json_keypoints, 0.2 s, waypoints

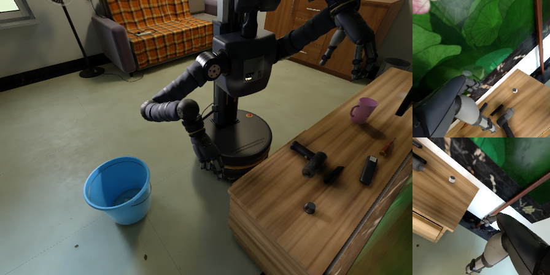R 449 -418 600, 0 0 -100, 99 14 0, 96, tips 15 -10 124, 24 103 125, 6 105 125, -10 41 66, -21 39 60. L 542 -54 925, 0 0 -100, -100 -4 0, 92, tips 15 4 125, 21 -101 126, 4 -104 126, -12 -105 122, -28 -103 103. Base. Camera 858 -635 1171, -66 32 -68, 46 89 -2
{"right": {"points": [449.5, -418.2, 720.0, 391.5, -426.3, 600.2, 506.4, -410.5, 599.7], "thumb": [15.0, -9.9, 123.5], "index": [23.8, 102.9, 124.9], "middle": [6.0, 105.0, 125.3], "ring": [-9.9, 40.6, 66.3], "little": [-21.1, 39.1, 60.2]}, "left": {"points": [541.7, -54.3, 1045.4, 486.0, -56.3, 925.3, 597.8, -52.2, 925.6], "thumb": [15.2, 4.4, 125.3], "index": [21.0, -101.0, 125.8], "middle": [4.0, -103.9, 125.7], "ring": [-12.5, -105.2, 121.6], "little": [-28.2, -103.4, 102.6]}, "base": [0.0, 0.0, 0.000]}

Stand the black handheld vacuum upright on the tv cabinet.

{"right": {"points": [466.4, -393.3, 722.9, 410.2, -408.2, 603.0, 522.3, -378.4, 602.8], "thumb": [15.1, -8.8, 124.1], "index": [23.8, 101.8, 125.6], "middle": [6.0, 103.0, 125.3], "ring": [-9.5, 40.6, 66.8], "little": [-20.8, 39.0, 60.0]}, "left": {"points": [545.5, -45.6, 997.8, 489.2, -49.2, 877.7, 602.3, -41.5, 877.9], "thumb": [15.1, 7.3, 124.6], "index": [21.1, -102.2, 125.7], "middle": [4.0, -104.2, 125.8], "ring": [-12.5, -103.3, 121.6], "little": [-28.0, -102.1, 103.5]}}
